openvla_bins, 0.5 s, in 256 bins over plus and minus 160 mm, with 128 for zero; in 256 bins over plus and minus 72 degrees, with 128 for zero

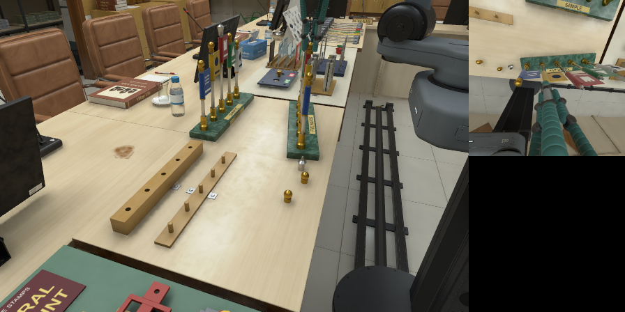R 224 -324 954, 0 85 53, -50 -46 73, 20. Base. Camera 535, 0 -86 -52

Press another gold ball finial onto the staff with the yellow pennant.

128 136 133 128 128 128 19 128 128 128
